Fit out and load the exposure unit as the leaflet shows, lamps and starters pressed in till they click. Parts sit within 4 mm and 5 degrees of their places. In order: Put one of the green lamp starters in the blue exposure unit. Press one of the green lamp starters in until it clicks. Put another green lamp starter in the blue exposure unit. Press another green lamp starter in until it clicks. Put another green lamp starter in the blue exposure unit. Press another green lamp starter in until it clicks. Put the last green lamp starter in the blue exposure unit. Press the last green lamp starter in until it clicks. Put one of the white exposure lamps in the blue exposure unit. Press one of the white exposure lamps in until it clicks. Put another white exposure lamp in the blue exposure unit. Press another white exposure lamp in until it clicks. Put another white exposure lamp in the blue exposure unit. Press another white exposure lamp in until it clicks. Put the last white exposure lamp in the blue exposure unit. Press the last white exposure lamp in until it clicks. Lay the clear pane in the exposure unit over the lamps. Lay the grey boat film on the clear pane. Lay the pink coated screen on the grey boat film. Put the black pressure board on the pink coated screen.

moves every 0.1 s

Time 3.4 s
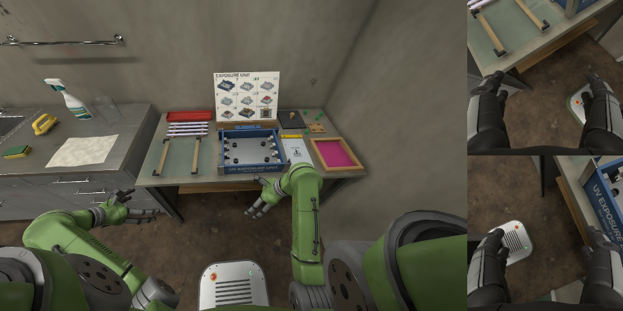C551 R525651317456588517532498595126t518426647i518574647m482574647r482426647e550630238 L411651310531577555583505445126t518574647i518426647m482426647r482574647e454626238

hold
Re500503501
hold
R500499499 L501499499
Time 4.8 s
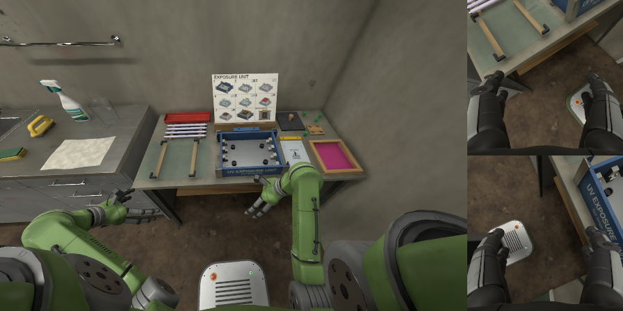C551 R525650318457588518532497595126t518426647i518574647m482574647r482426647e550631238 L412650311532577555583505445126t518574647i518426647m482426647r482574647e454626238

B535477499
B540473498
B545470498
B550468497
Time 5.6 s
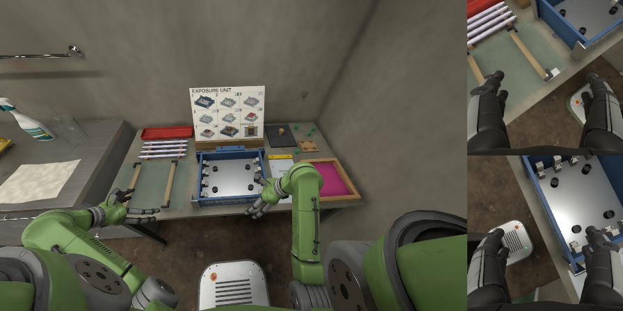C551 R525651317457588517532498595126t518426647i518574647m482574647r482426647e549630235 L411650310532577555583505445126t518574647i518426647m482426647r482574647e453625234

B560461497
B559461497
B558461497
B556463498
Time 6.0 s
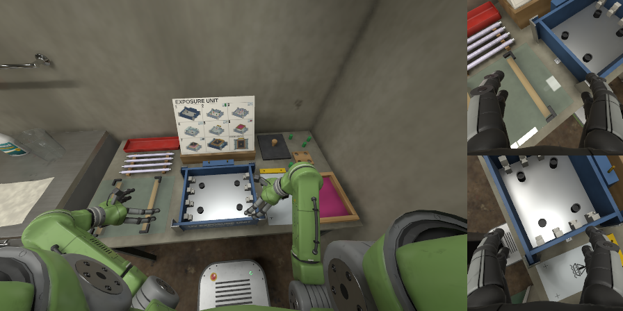C551 R525651317456588517532498595126t518426647i518574647m482574647r482426647e548630235 L411650310531577555583505445126t518574647i518426647m482426647r482574647e453625234

B552466498
B548469498
B544471498
B538475498
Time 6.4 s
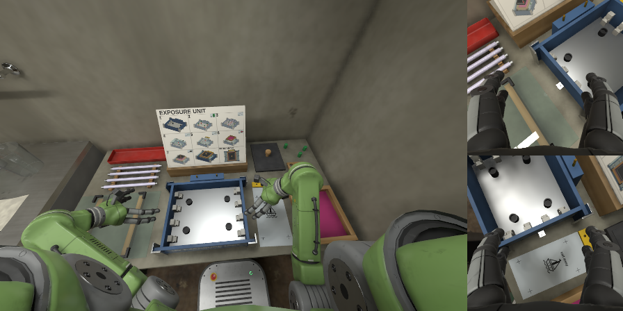C551 R525651316456588517532498595126t518426647i518574647m482574647r482426647e549630235 L411650309531577555583505445126t518574647i518426647m482426647r482574647e453625235

B532479498
B525484499
B519488499
B511493500
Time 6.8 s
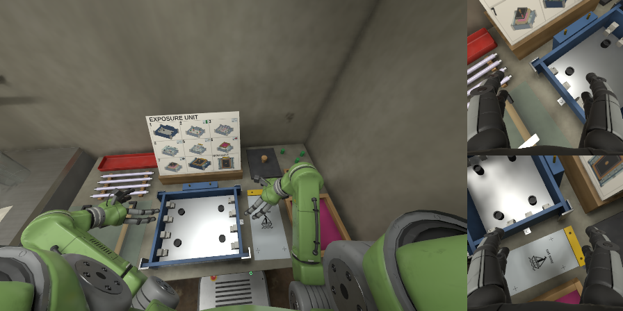C551 R524651316456588517532498595126t518426647i518574647m482574647r482426647e549630236 L411650309531578555583505445126t518574647i518426647m482426647r482574647e453625236

hold
hold
hold
hold
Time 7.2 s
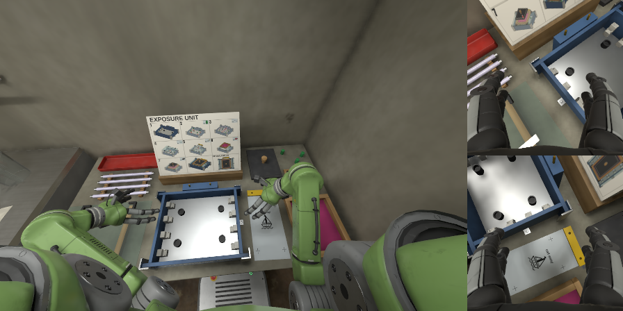C551 R525650317457588517532497595126t518426647i518574647m482574647r482426647e550630238 L411650310531577555583505445126t518574647i518426647m482426647r482574647e455625238

hold
hold
hold
hold
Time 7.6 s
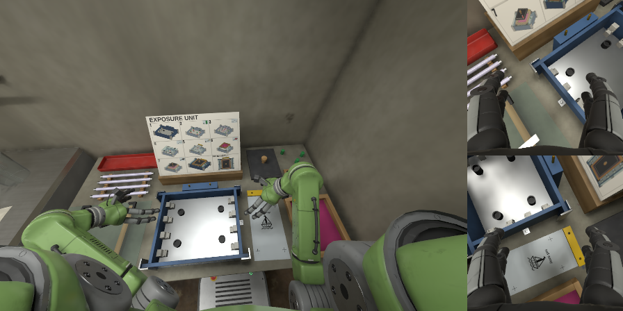C551 R525651317456588517532498595126t518426647i518574647m482574647r482426647e550630238 L411650310531577555583505445126t518574647i518426647m482426647r482574647e454625237

hold
hold
hold
Re500505503 Le500499500
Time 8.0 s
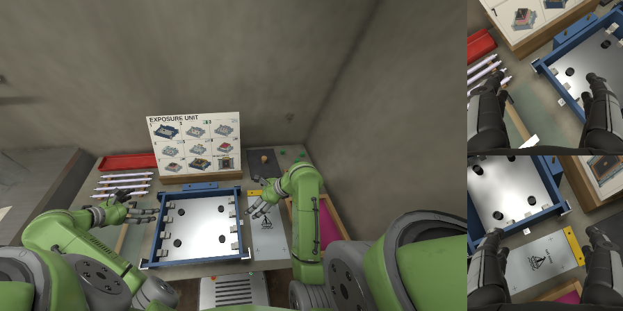C551 R525651317456588517532498595126t518426647i518574647m482574647r482426647e550630238 L411650310531577555583505445126t518574647i518426647m482426647r482574647e454625238

Rt500501500i500499500m500499500r500501500 Lt500499500i500501500m500501500r500499500
R501501501t500507500i500494500m500494500r500506500e500506504 L498500504499501500500t500493500i500507500m500507500r500493500e500499500
R502501504500501501500t500512500i500488500m500488500r500512500e500502503 L493499510499503501500t500488500i500512500m500512500r500488500e486500509
R502502508501504501500t500511500i500489500m500489500r500511500e500503505 L484499520498507501500t500489500i500511500m500511500r500489500e489501507
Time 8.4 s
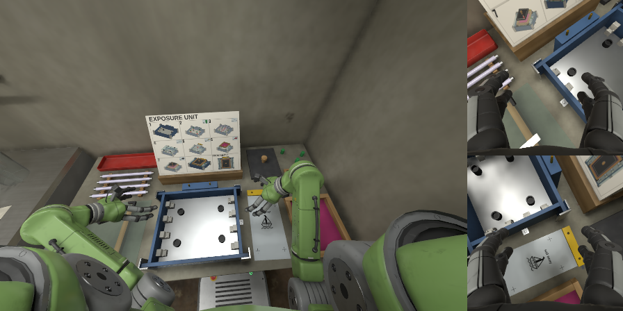C551 R525650318456588518534498594113t518436647i518564647m482564647r482436647e550632240 L409649313532578553581506442113t518564647i518436647m482436647r482564647e452624239

R503504513501505501500t500509499i500490499m500490499r500510499 L474499530496510502500t500491500i500511500m500511500r500489500
R505506519501507502500t500506500i500489500m500489500r500511500 L466499532494512502500t500494500i500511500m500511500r500489500
R507508524501509503500t500505500i500489500m500489500r500511500 L462498528494513503500t500495500i500511500m500511500r500489500
R508509526502510503500t500505500i500488500m500488500r500512500 L458499516495513504500t500495500i500511500m500511500r500489500
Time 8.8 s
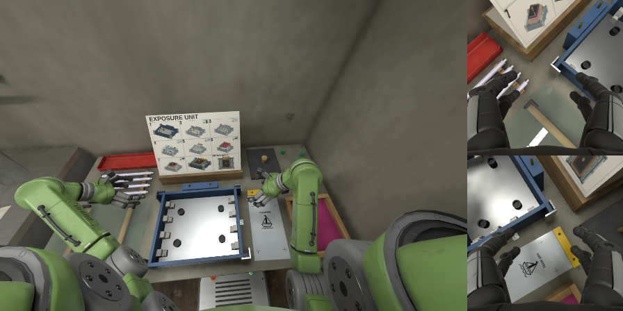C551 R528653327455586524544498590092t518444647i518551647m482551647r482449647e550634243 L395649325539583540569502428091t518556647i518449647m482449647r482552647e433618253

R509509527502510503500t500507500i500489500m500489500r500511500 L454498503496513505500t500493500i500511500m500511500r500489500
R510508526502511503500t500508500i500489500m500489500r500511500 L451498491496513506500t500492500i500511500m500511500r500489500
R510508526502511503500t500508500i500488500m500488500r500512500 L450498484496512506500t500492500i500512500m500512500r500488500e463473515
R512509524503511503500t500509500i500488500m500488500r500512500 L451499481496512505500t500492500i500512500m500512500r500488500e464468513
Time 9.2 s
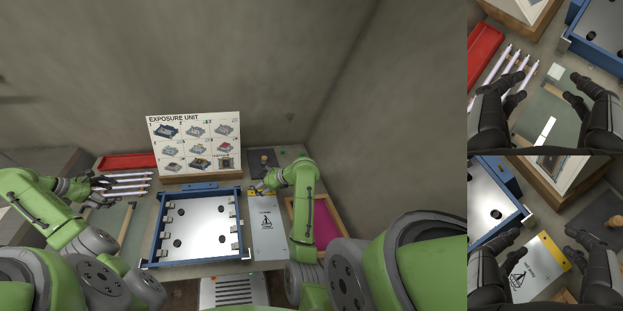C551 R531657339456584532557499582068t518454647i518538647m482538647r482462647e551637249 L375650321540587528554502416068t518546647i518462647m482462647r482538647e416609262

R514509522503511503500t500509500i500488500m500488500r500512500 L453499482496512505500t500491500i500512500m500512500r500488500e464470512
R516509518503511503500t500509500i500488500m500488500r500512500e501504503 L462499485496510505500t500491500i500512500m500512500r500488500e471480510
R519509515503511503500t500511500i500494500m500494500r500506500 L474498490497506504500t500489500i500512500m500512500r500488500
R523509510503511503500t500512500i500495500m500495500r500505500 L487499493499503502500t500488500i500506500m500506500r500494500
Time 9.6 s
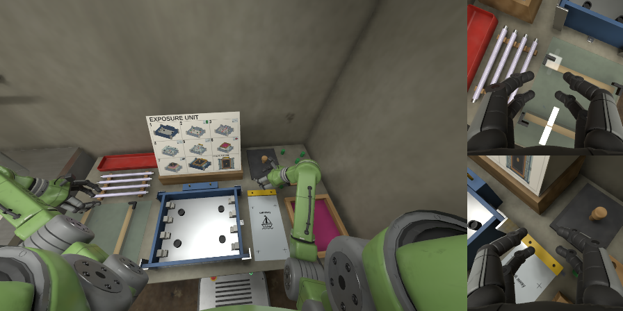C551 R539661347458580542570499572044t518466647i518526647m482526647r482474647e552638250 L361650316539590519543500410042t518534647i518476647m482476647r482524647e404599266

R526509506503511503500t500512500i500497500m500497500r500503500 L497499496t500487500i500505500m500505500r500495500
R527508503503511503500t500506499i500487497m500487497r500513497 L501498498500500501500t500493499i500503499m500503499r500497499
R529509501503511502500t500501500i500499500m500499500r500501500 Lt500487495i500522492m500522492r500478492
R530510500503511502500t500502500 Lt500496500i500501500m500501500r500499500
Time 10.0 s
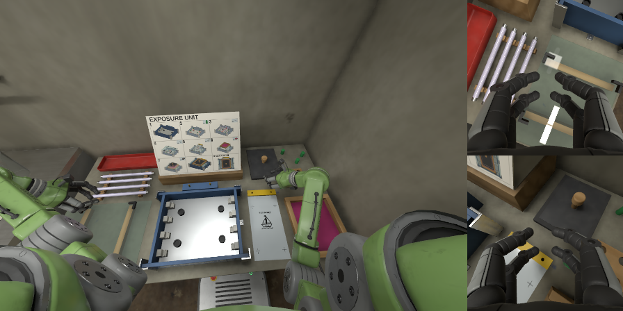C551 R550665349462577552580499560030t518474646i518520646m482520646r482480646e551640247 L360650316538590518543500410015t518520644i518488644m482488644r482512644e403599266

R530511499503511502500 Lt500493498i500509497m500509497r500491497
R529512499503510502500 Lt500502502i500490503m500490503r500510503
R528512498503510502500
R524511499502509501500
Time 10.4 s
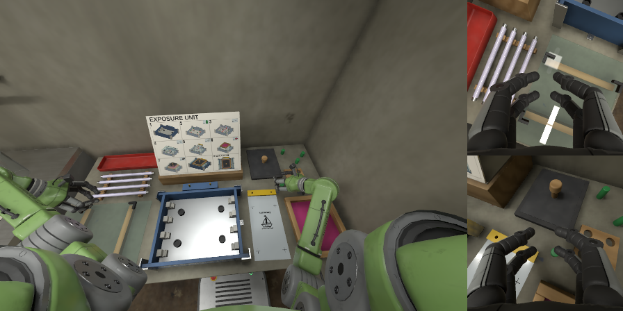C551 R562670349468573560588500547031t518477647i518523647m482523647r482477647e550641244 L360650316538590518543500410022t518520646i518482646m482482646r482518646e403599266

R519509499502507501500
R514506499502505501500
R509504499
R505502499
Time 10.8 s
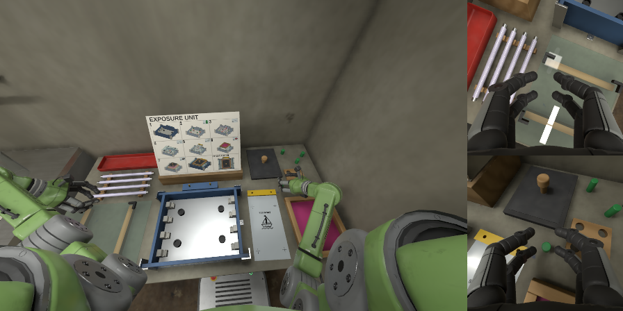C551 R567673349470572563591500542031t518477647i518523647m482523647r482477647e549642243 L360650316538590518543500410025t518521646i518480646m482480646r482520646e403599266

R503500499500501500500
hold
hold
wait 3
L502499499
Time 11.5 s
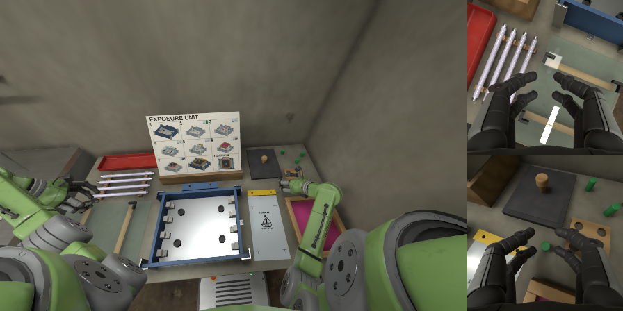C551 R567673349471572563591500542031t518477647i518523647m482523647r482477647e549642243 L360650316538590518543500410025t518521646i518480646m482480646r482520646e403599266

R502499499
Re500505500
hold
hold
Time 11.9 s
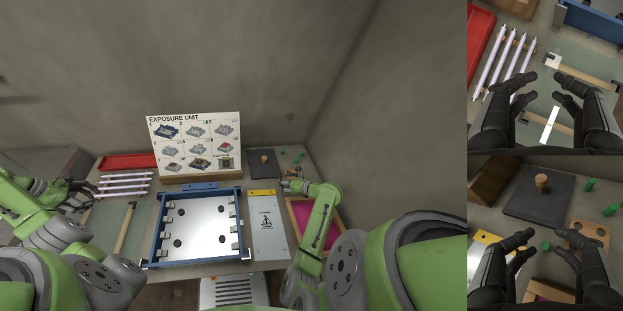C551 R568673349471572563591500542031t518477647i518523647m482523647r482477647e549642243 L360650316538590518543500410025t518521646i518480646m482480646r482520646e403599266

R500502500
R500505501
R499509502
R498513503
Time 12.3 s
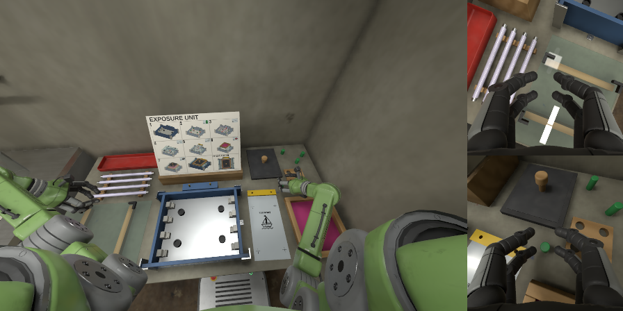C551 R567676350471572563591500542031t518477647i518523647m482523647r482477647e549642244 L360650316538590518543500410025t518521646i518480646m482480646r482520646e403599266

R498514504
R499513505t500503500i500497500m500497500r500503500
R499511504t500505500i500495500m500495500r500505500
R499507502t500505500i500495500m500495500r500505500
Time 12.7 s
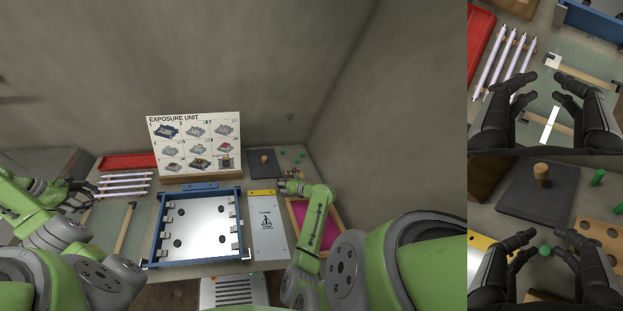C551 R566681352471572563591500542024t518480647i518520647m482520647r482480647e549643244 L360650316538590518543500410025t518521646i518480646m482480646r482520646e403599266

Rt500505500i500495500m500495500r500505500
Rt500503499i500494498m500494498r500506498
Rt500502500i500498500m500498500r500502500
Rt500503499i500495498m500494498r500505498
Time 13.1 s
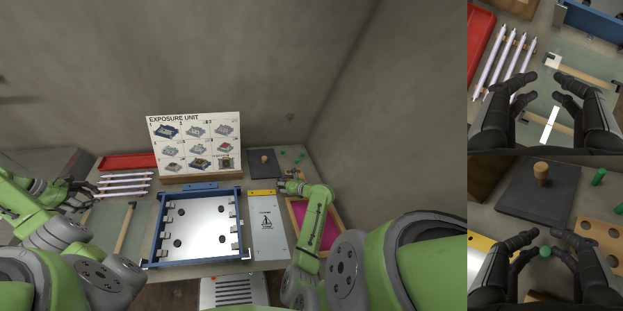C551 R566681352471572563591500542016t518484646i518516646m482517647r482483647e550643244 L360650316538590518543500410025t518521646i518480646m482480646r482520646e403599266

Rt500507498i500490497m500489496r500511496
R501498499t500499501i500501501m500499500r500501500
R501494499t500497501
R499487499500499500500i500506502
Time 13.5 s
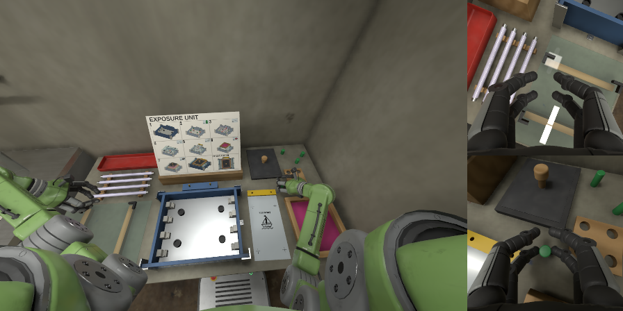C551 R566679352471572563591500542014t518485646i518514646m482517647r482483647e550643244 L360650315538590518543500410025t518521646i518480646m482480646r482520646e403599266

R495481499500498500500r500502500
R484475499500496500500m500498500
R472471499500493500500r500503500
R461472499500490500500
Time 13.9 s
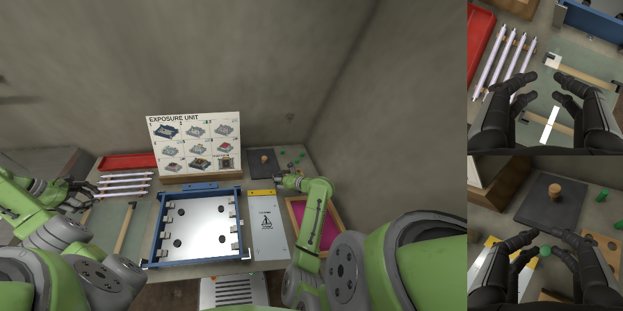C551 R557669352467572561588499548016t518484646i518516647m482517647r482483647e550642244 L360650316538590518543500410025t518521646i518480646m482480646r482520646e403599266

R454475499500489501500m500497499r500503499
R451478497500488501500
R451481494500487501500
R452482487500487501500
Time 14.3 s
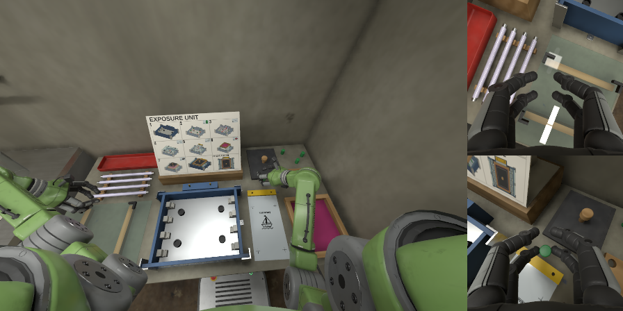C551 R536660350457572554578500563016t518484646i518516647m482517647r482483647e550640245 L360650316538590518543500410025t518521646i518480646m482480646r482520646e403599266

R454482481500487501500m500496499r500503499
R456483474500486501500
R458483470500486501500m500496498r500504498
R458487468500487501500
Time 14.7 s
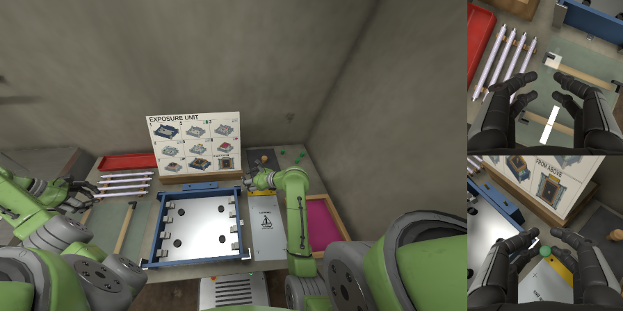C551 R517653339448572545565500576016t518484646i518516647m482517647r482483647e551638241 L360650316538590518543500410025t518521646i518480646m482480646r482520646e403599266

R458491467500487501500
R458497467500486501500
R458502467500486501500m500496499
R457507466499486501500
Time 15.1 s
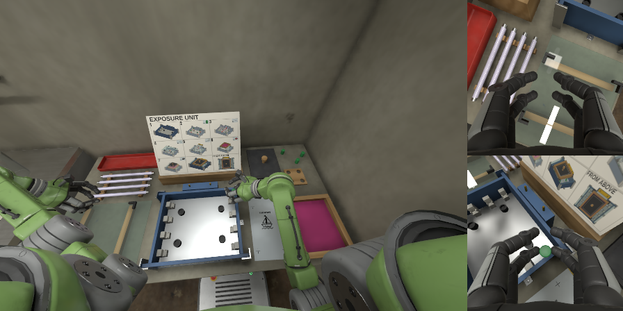C551 R498652325440572535549499587016t518484646i518516647m482517647r482483646e553637236 L360650316538590518543500410025t518521646i518480646m482480646r482520646e403599266

R457510465499486500500m500495499r500504499
R457511466500486501500
R457511466500487501500
R456511466499487501500r500505499
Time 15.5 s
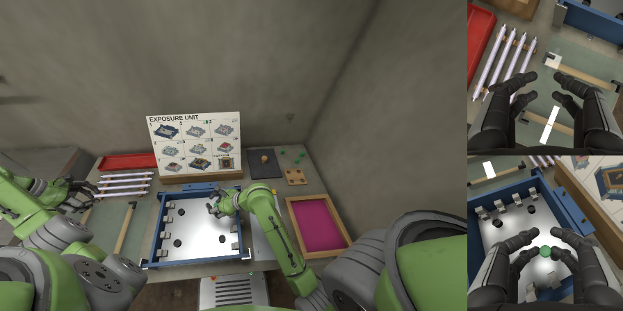C551 R479657311435572522532500595016t518484646i518516647m482516647r482483647e558638235 L360650316538590518543500410025t518521646i518480646m482480646r482520646e403599266

R456510467500486501500
R457510467500486501500
R457511466500486501500
R457512466499486501500m500495498
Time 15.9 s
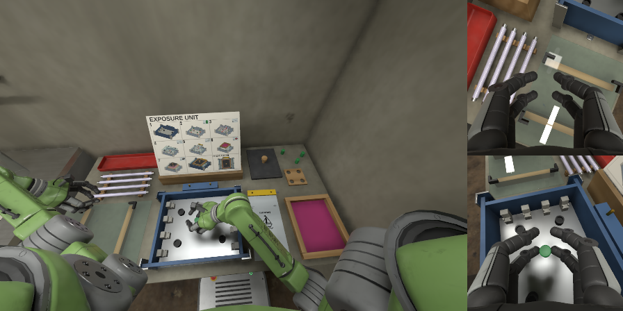C551 R460661297431572509513499599016t518484646i518516647m482517647r482483647e558639240 L360650316538590518543500410025t518521646i518480646m482480646r482520646e403599266

R457513467499487500500
R459514468500488500500
R463515470500488501500m500495498r500506498
R473512478500491501500
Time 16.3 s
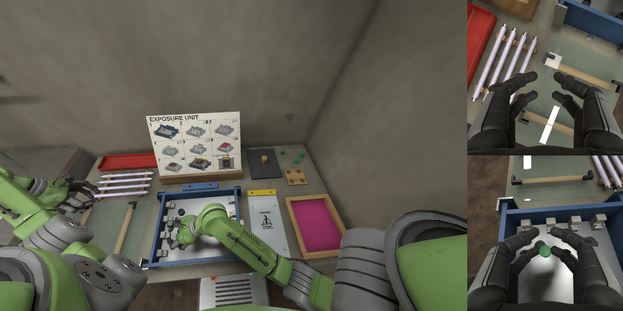C551 R444667284431572497496500600016t518484646i518516647m482516646r482483647e552640246 L360650316538590518543500410025t518521646i518480646m482480646r482520646e403599266

R483508486500494501500
R492504493
Rm500494499
hold
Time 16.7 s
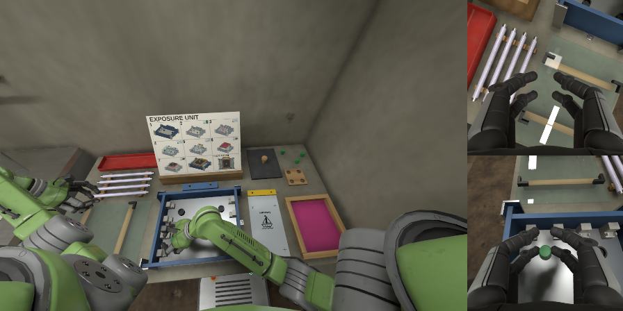C551 R440669281431572495492500600016t518484646i518516647m482516647r482483647e549640248 L360650316538590518543500410025t518521646i518480646m482480646r482520646e404599266

hold
hold
R500502499499500499500m500494498
R500505499499500498500r500507497
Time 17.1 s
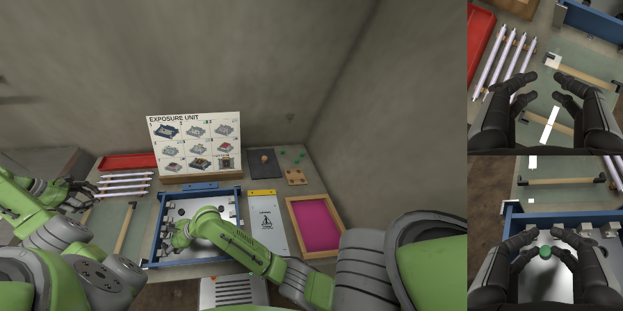C551 R440669281432573494492501600016t518484646i518516647m482516647r482483647e549640248 L360650316538590518543500410025t518521646i518480646m482480646r482520646e403599266

R501508499499500498500
R501511499499500498500
R501510500499500498500
R501509500r500506498
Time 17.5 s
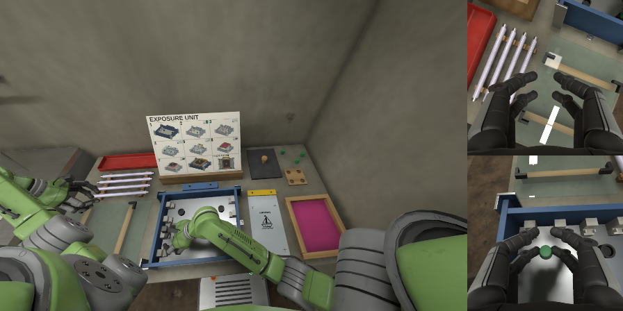C551 R440674281434575493492503600016t518484646i518516647m482517647r482484646e548641248 L360650316538590518543500410025t518521646i518480646m482480646r482520646e403599266

R501506499m500493497
R501503499
R501501499
hold
hold
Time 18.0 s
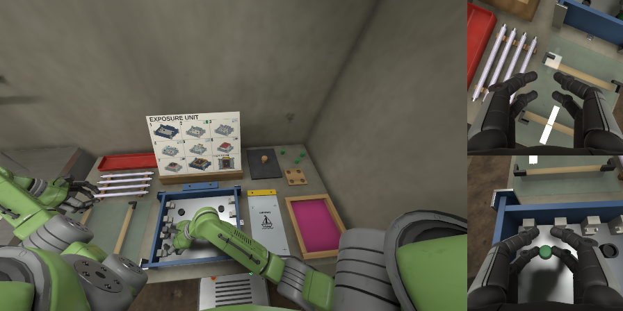C551 R440675281434575493492502600016t518484646i518516647m482516647r482484646e548641248 L360650316538590518543500410025t518521646i518480646m482480646r482520646e403599266

hold
Rt500494500i500506500m500500498r500500499
R501498499m500501498r500499499
Rm500502498r500498499
Rm500502499r500498499
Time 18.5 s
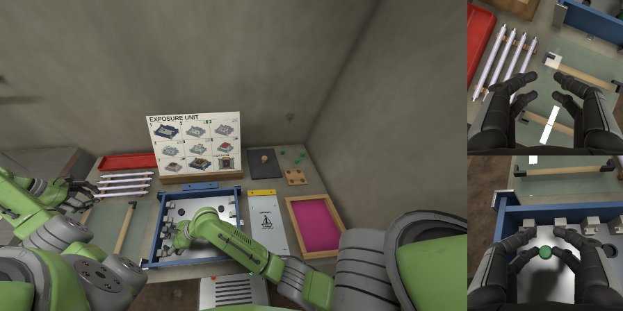C551 R440675281434575493492502600027t518478646i518521647m482518645r482482646e548641248 L360650316538590518543500410025t518521646i518480646m482480646r482520646e403599266

R502497499500500501500m500502500r500497500
R502493499501500502500m500503502r500497501
R502489499501500503500m500503502r500497501
R502488499501501503500t500502500i500497500m500501501r500500501
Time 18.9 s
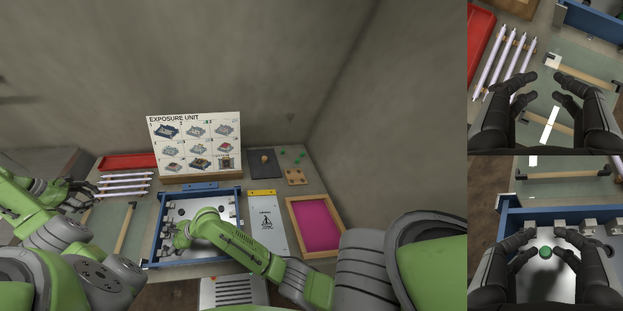C551 R440672281432573493492501600028t518478646i518522647m482521646r482479646e549641248 L360650316538590518543500410025t518521646i518480646m482480646r482520646e403599266

R502491500t500505500i500495500m500496501r500504501
R501494499501500501500i500495500
Rt500505500i500495500m500496500r500505500
Rt500504500i500495500m500494500r500506500
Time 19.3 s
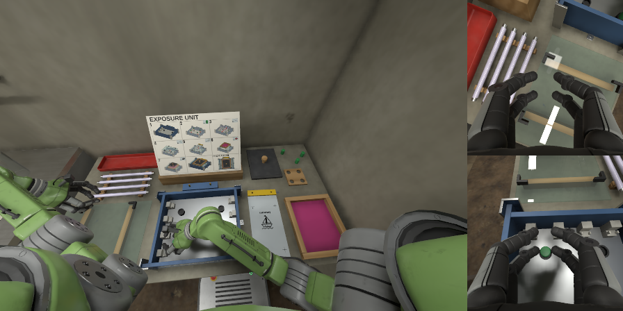C551 R441670281431572495493500600018t518483646i518517647m482518647r482483647e550640247 L360650316538590518543500410025t518521646i518480646m482480646r482520646e403599266

R501500500t500504500i500495500m500494500r500506500
R501501500t500504500i500495500m500495500r500505500
R501501499t500504500i500495500m500494500r500506500
Rt500504500i500495500m500494500r500506500
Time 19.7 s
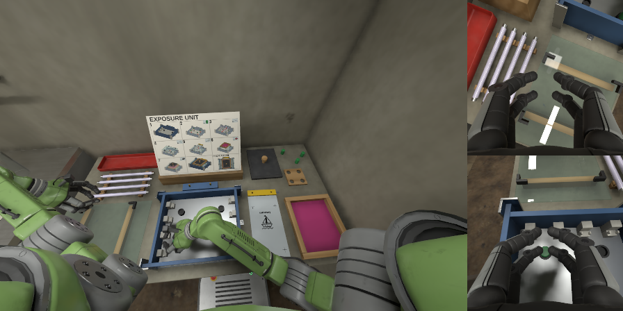C551 R441670282431572495493500600007t518488646i518511647m482512647r482489647e550640247 L360650316538590518543500410025t518521646i518480646m482480646r482520646e403599266

R501500499t500504500i500495500m500494500r500506500
R501501499t500504500i500494500m500494500r500505500
R501503499t500504501
R502505499t500504499i500494498m500493497r500508497
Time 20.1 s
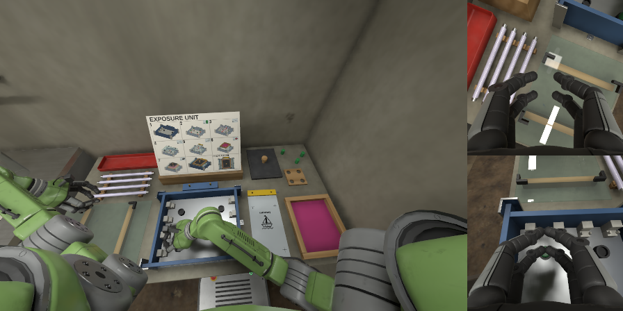C551 R440671282430572495493500600000t518492647i518506647m482507648r482493648e550641247 L360650316538590518543500410025t518521646i518480646m482480646r482520646e403599266

R503508499t500518491i500474485m500473484r500527484
R503511499t500512493i500482490m500481490r500519490 L501499499
R503514499t500505497i500491496m500490496r500509496
R503515500t500502499i500495498m500495498r500506498
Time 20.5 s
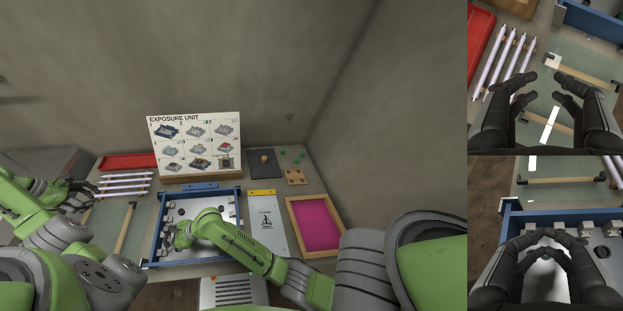C551 R440671282430571495493500600000t518494646i518505647m482505646r482495646e550641248 L360650316538590518543500410025t518521646i518480646m482480646r482520646e403599267

R505516499r500505498
R507515498m500496498
R510511499t500503498r500505498
R513507501i500496497
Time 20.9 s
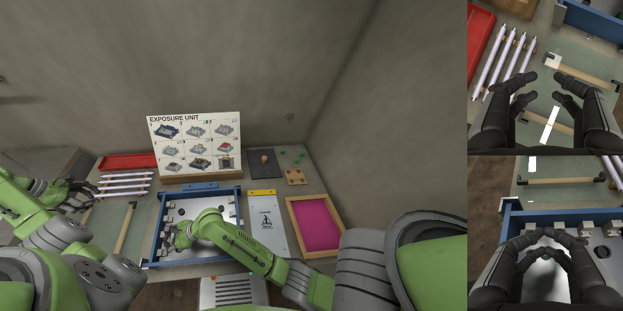C551 R441671282429571495493500600000t518493647i518505647m482505646r482494646e551641247 L360650316539590518543500410025t518521646i518480646m482480646r482520646e403599267

R512506501m500496498r500504498
R509506500i500496498
Rm500497498
hold
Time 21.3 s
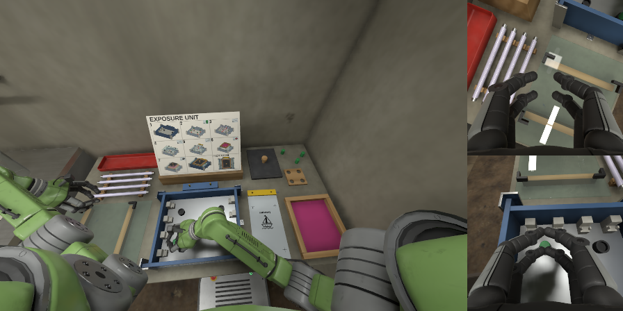C551 R444672282430572495493500600000t518493646i518506646m482506646r482493646e552641246 L360650316538590518543500410025t518521646i518480646m482480646r482520646e403599267

Rt500502499r500504499
hold
hold
hold
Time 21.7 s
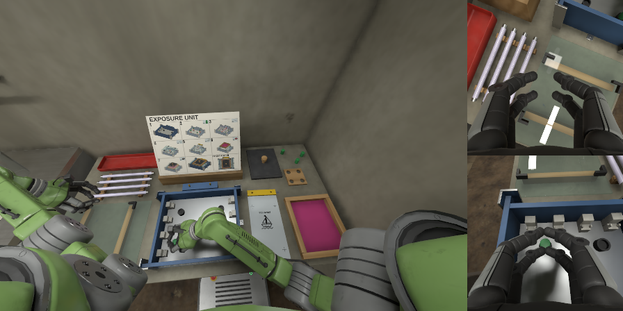C551 R444672282431572495493500600000t518492646i518505646m482506645r482494645e552641246 L360650316538590518543500410025t518521646i518480646m482480646r482520646e403599266

R501500499i500496498m500497499
R502497499t500498499i500502499m500502500r500498500 L501499499
R503492500t500489500i500512500m500512501r500488501
R506487502500501500500t500495501i500508501m500507501r500492501
R515483510500503500500t500492501i500511501m500510501r500489501
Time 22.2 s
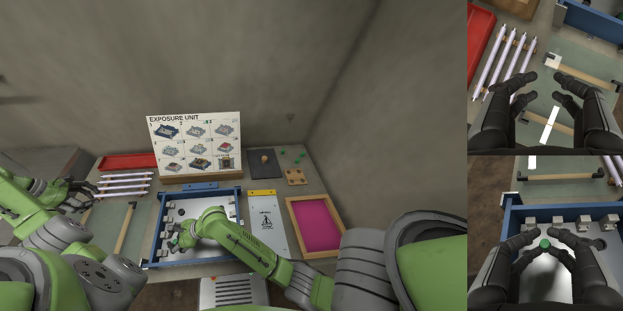C551 R445669282431572495493500600012t518485646i518513646m482514646r482486646e553640245 L360650315539590518543500410025t518521646i518480646m482480646r482520646e404599266

R524483519500505500500t500491500i500511500m500511500r500489500
R532486528500508500500t500491500i500510500m500510500r500490500
R538490533500510500500r500494500
R541492536500510500500
